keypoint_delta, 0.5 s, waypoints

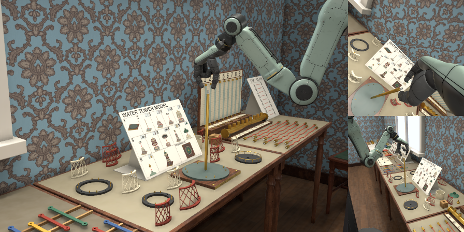R 135 199 1464, 10 99 12, -81 1 59, 19, tips 20 29 148, 20 83 150, 8 53 90, -13 48 79. Base. Camera 1348, 0 22 98, 100 -1 0

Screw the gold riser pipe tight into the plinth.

R518495522475504470475503470t500500500i500500500m500500500r500500500
